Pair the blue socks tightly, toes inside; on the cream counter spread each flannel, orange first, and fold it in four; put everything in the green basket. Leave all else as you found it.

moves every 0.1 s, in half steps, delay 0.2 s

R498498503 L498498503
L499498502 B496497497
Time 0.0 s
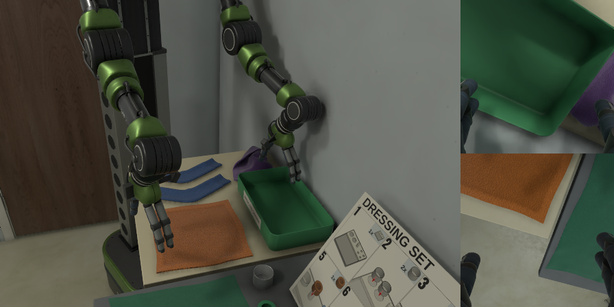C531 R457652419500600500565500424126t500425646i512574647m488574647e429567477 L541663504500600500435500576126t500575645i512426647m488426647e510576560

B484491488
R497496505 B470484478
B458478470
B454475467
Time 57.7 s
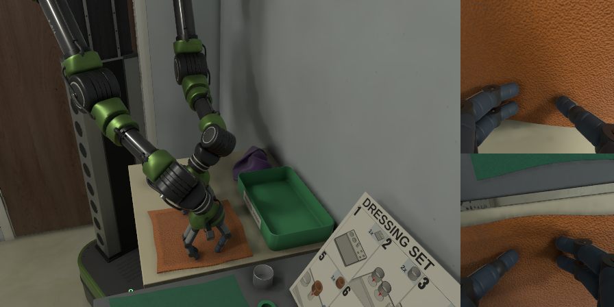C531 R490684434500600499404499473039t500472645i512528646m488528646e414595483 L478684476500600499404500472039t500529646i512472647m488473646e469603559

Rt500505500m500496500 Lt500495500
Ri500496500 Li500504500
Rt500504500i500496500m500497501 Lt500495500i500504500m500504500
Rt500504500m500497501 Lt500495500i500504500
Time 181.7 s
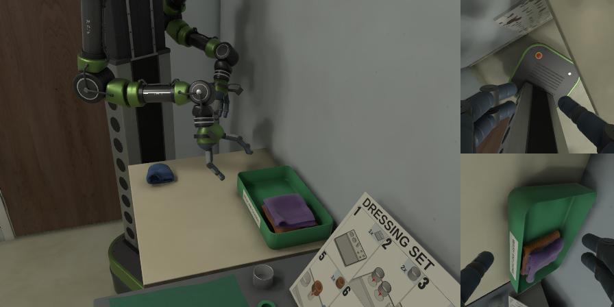C531 R504659504569570480572439534099t500441646i512558647m488558647e393608534 L493659587500600500472500404046t500532646i512469646m488469647e434582658

R425502521557584476500
R425504521557584481500
R428502521557586483500
R429502519557586488500
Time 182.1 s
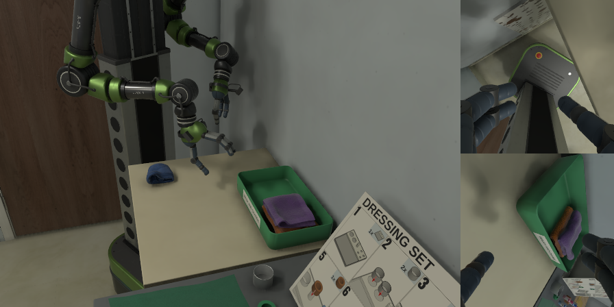C531 R490660507566568469564427475099t500441646i512558647m488558647e381604538 L493659587500600500472500404046t500532646i512469646m488469647e434582658

R432502519554586491500
R432504519553588493500
R433506517554590496500
R434506518552590499500
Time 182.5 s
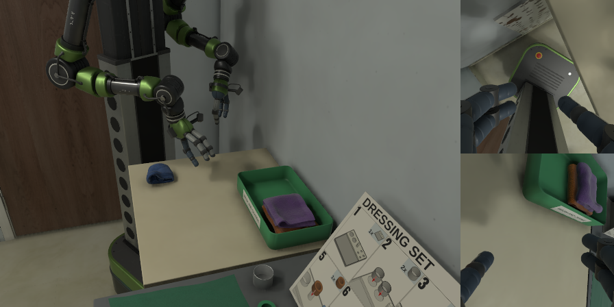C531 R478660510552576461532440426099t500441646i512558647m488558647e372600544 L493659587500600500472500404046t500532646i512469646m488469647e434582658

R435506517550590501500
R439508519549590502500
R439508519548592504500
R442510518547592505500
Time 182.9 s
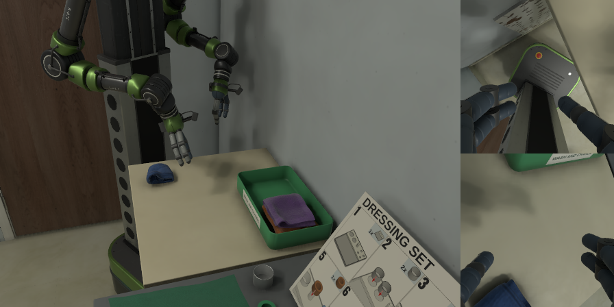C531 R466662513531588464485467407099t500441646i512558647m488558647e367596551 L493659587500600500472500404046t500532646i512469646m488469647e434582658

R442510518547592505500
R444510518544592506500
R448510520542594507500
R448512520540594508500
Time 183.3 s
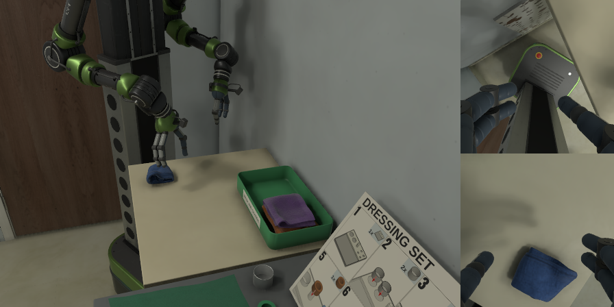C531 R455663517512597478436491423099t500441646i512558647m488558647e367592562 L492659587500600500472500404046t500532646i512469646m488469647e434582658

R452512518538590509500
R465508512527562506500
R483504508515532503500
hold
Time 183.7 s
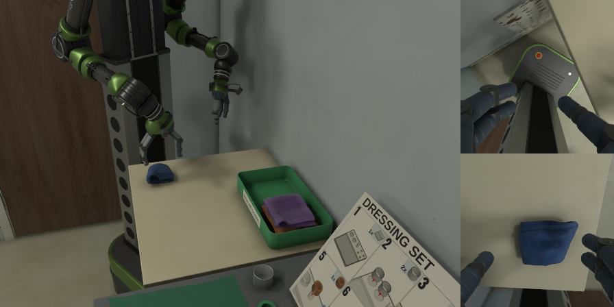C531 R446665520501600498406500465099t500441646i512558647m488558647e369589573 L492659587500600500472500404046t500532646i512469646m488469647e434582658

hold
hold
hold
hold
R504500498
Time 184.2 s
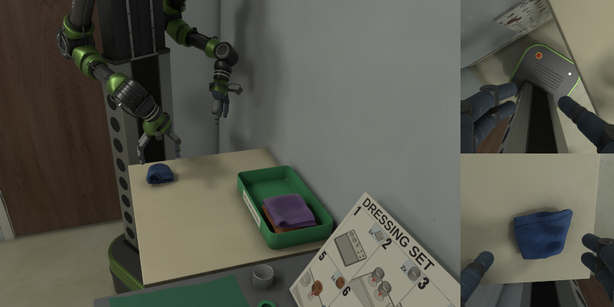C531 R445666521500600500405500469099t500441646i512558647m488558647e370588575 L492659587500600500472500404046t500532646i512469646m488469647e434582658

hold
hold
hold
R494522501
R491544503
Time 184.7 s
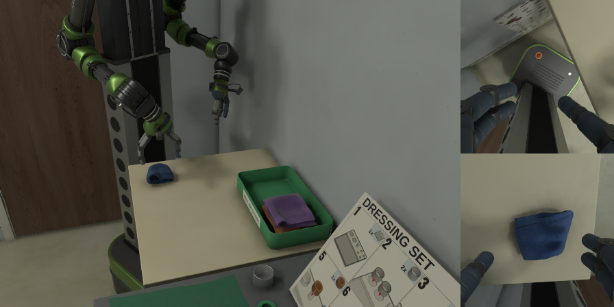C531 R446666521500600500405500468099t500441646i512558647m488558647e370588574 L493659587500600500472500404046t500532646i512469646m488469647e434582658

R491562503
R495566504
R497566501
R500562500
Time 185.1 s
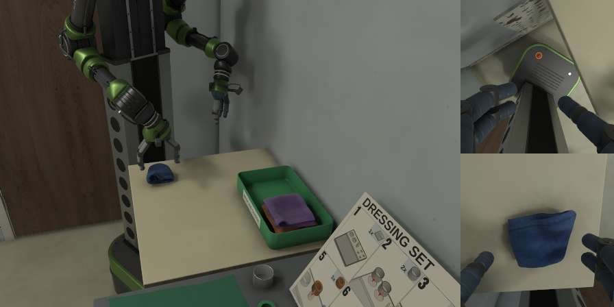C531 R445674521500600500405500468099t500441646i512558647m488558647e372589575 L493659587500600500472500404046t500532646i512469646m488469647e434582658

R501544498
hold
hold
hold
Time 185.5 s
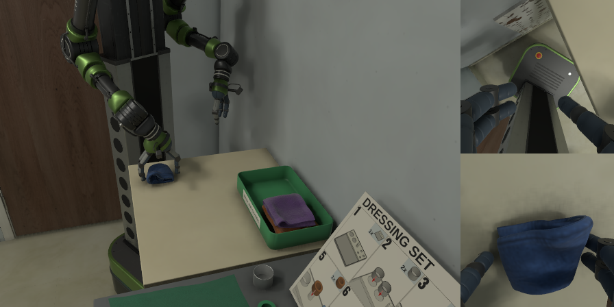C531 R444683521500600500405500468099t500441646i512558647m488558647e374591573 L493659587500600500472500404046t500532646i512469646m488469647e434582658

hold
Rt500507500i500493500m500493500
Rt500511500i500489500m500489500
Rt500511500i500489500
Rt500511500i500489500m500489500
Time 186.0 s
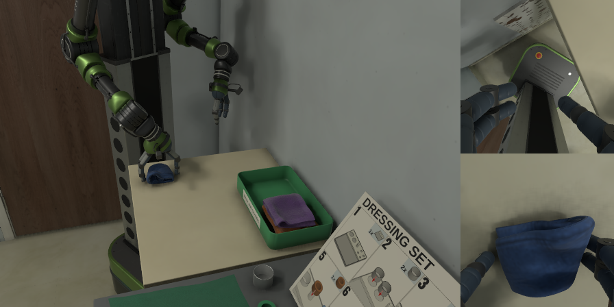C531 R444683521500600500405500468089t500446646i512553647m488553647e374591573 L493659587500600500472500404046t500532646i512469646m488469647e434582658

Rt500511500i500489500m500489500
Rt500511500i500489500m500489500
Rt500511500i500488500m500488500
Rt500512500i500488500m500488500
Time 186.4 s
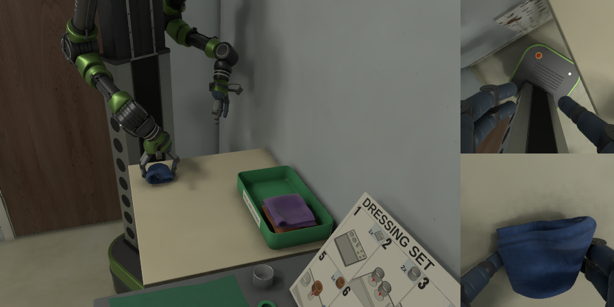C531 R444683521500600500405500468063t500459646i512540647m488540647e374591573 L493659587500600500472500404046t500532646i512469646m488469647e434582658

Rt500512500i500488500m500488500
Rt500506500i500495500m500495500
Rt500506499i500495499m500495499
Rt500510497i500492498m500492498
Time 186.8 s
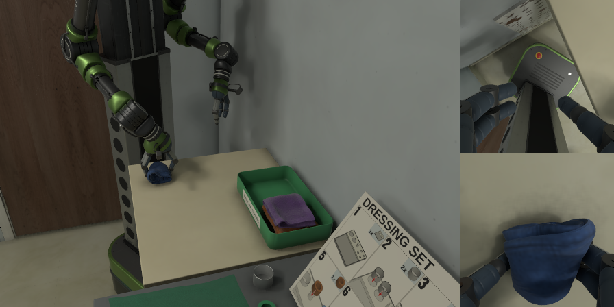C531 R444683521500600500405500468039t500472646i512528647m488528647e374591573 L493659587500600500472500404046t500532646i512469646m488469647e434582658

Rt500513496i500490497m500490497
Ri500491498m500491498
Rt500507498i500493499m500493499
hold
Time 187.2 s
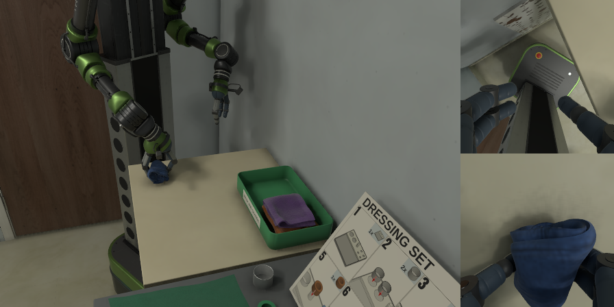C531 R444683521500600500405500468020t500482643i512520645m488520645e374591573 L493659587500600500472500404046t500532646i512469646m488469647e434582658

Rt500502500i500497500m500498500
Rt500500501i500499500
Rt500499502i500500501m500500501
Rt500498501i500501501m500501501
Rt500499501
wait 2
Rt500499500
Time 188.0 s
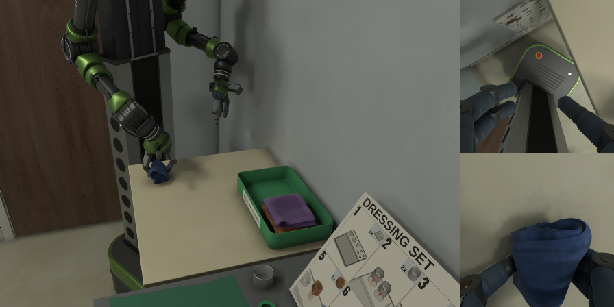C531 R444683521500600500405500468022t500480645i512519646m488519646e374591573 L493659587500600500472500404046t500532646i512469646m488469647e434582658

Rm500501500
hold
hold
Ri500501500
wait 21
R500496500
R500470500
R500440500
R501418498
R501410498
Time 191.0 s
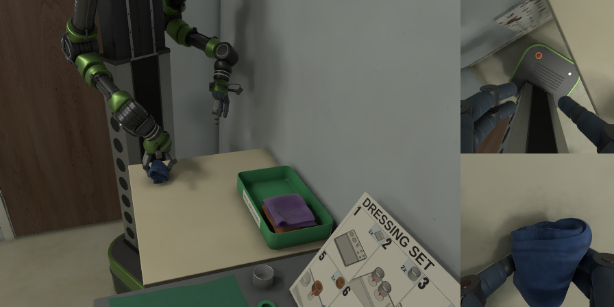C531 R444680521500600500405500468023t500479645i512520646m488520646e373590574 L493659587500600500472500404046t500532646i512469646m488469647e434582658

R501410498
R501416498
R501440498
R500470500
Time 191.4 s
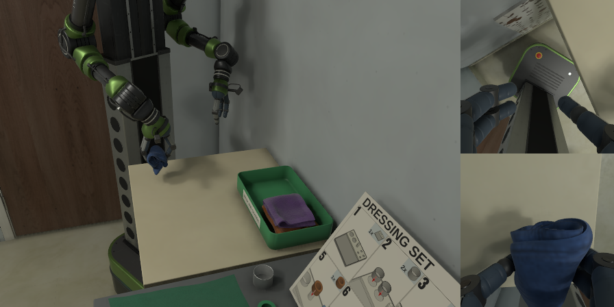C531 R444665521500600500405500468023t500479645i512520646m488520646e370587577 L492659587500600500472500404046t500532646i512469646m488469647e434582658

hold
hold
hold
hold
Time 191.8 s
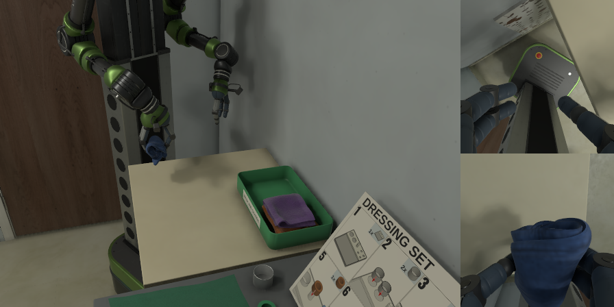C531 R444659521500600500405500468023t500479645i512520646m488520646e370586577 L493659587500600500472500404046t500532646i512469646m488469647e434582658

hold
R547496488
R592490478
R628486471500500500500
R637484470
R638486471
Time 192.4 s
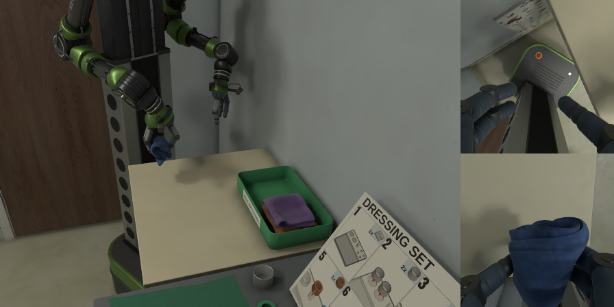C531 R453658519500600500405500468023t500479645i512520646m488520646e369594562 L492659588500600500472500404046t500532646i512469646m488469647e434582658

R639486474
R638490475
R636492474
R635496473
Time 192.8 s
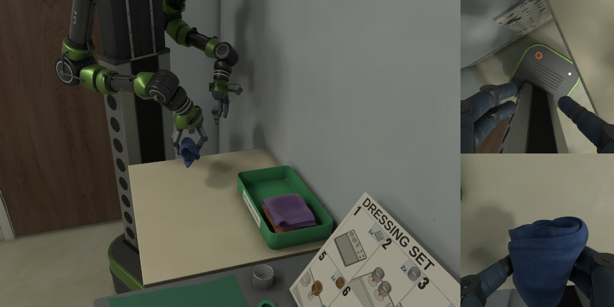C531 R477656514500600500405500469023t500479645i512520646m488520646e385605544 L493659587500600500472500404046t500532646i512469646m488469647e434582658

R634500470
R634506470
R634510470
R633512472500502500500
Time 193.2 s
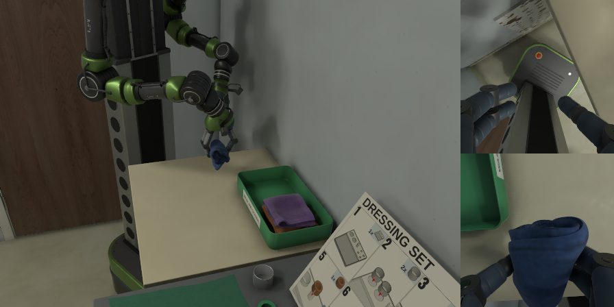C531 R500656510499600500405500469023t500479645i512520646m488520646e407610534 L493659587500600500472500404046t500532646i512469646m488469647e434582658

R632512474
R621518476
R604526479
R573542485499500497500
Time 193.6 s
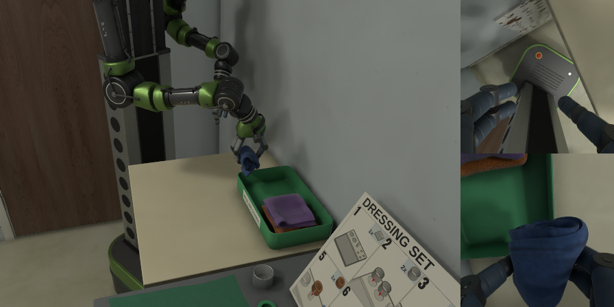C531 R524658505499600500405499469023t500479645i512520646m488520646e429609526 L493659587500600500472500404046t500532646i512469646m488469647e434582658

R546556490
R519568496
R506574499
R499578502
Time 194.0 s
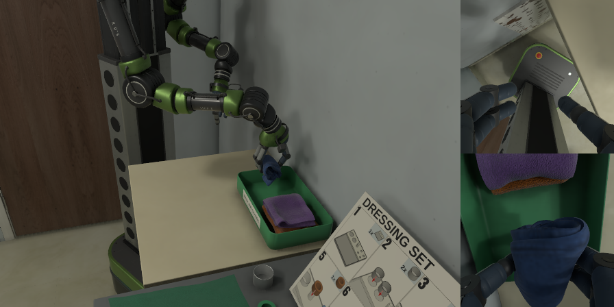C531 R537666502499600500405499469023t500479645i512520646m488520646e439606523 L493660587500600500472500404046t500532646i512469646m488469647e434582658

R497574501
R498552499
hold
hold
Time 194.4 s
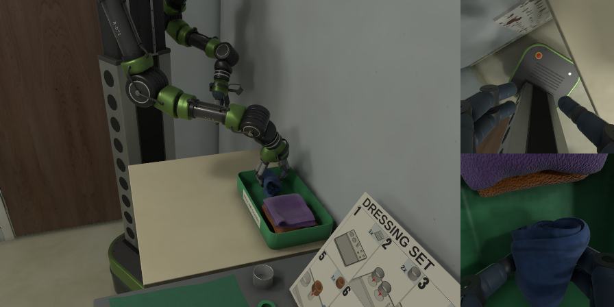C531 R537679502499600500405500469023t500479645i512520646m488520646e440606522 L493659587500600500472500404046t500532646i512469646m488469647e434582658

hold
hold
hold
hold
R498498503
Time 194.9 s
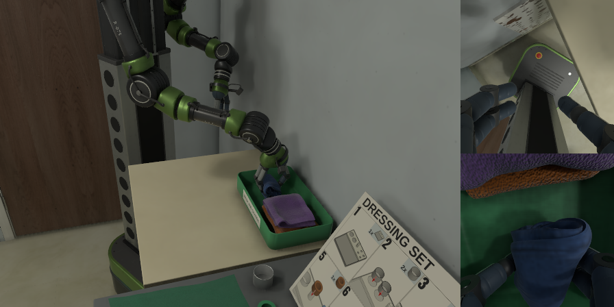C531 R537681502500600500405500469023t500479645i512520646m488520646e440606522 L493659587500600500472500404046t500532646i512469646m488469647e434582658

hold
hold
R497498501
hold
hold
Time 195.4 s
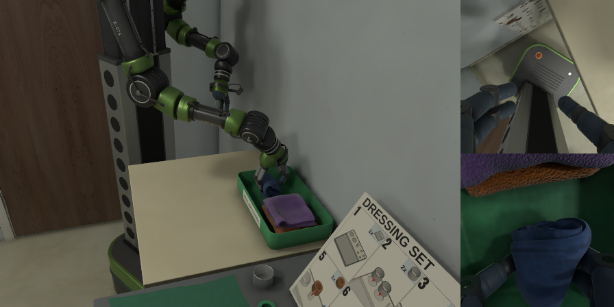C531 R537681502500600500405500469023t500479645i512520646m488520646e440606523 L493659587500600500472500404046t500532646i512469646m488469647e434582658

Rt500498501i500501501m500502501
Rt500491501i500509501m500509501
Rt500483501i500517501m500517501
Rt500482500i500518500m500518500
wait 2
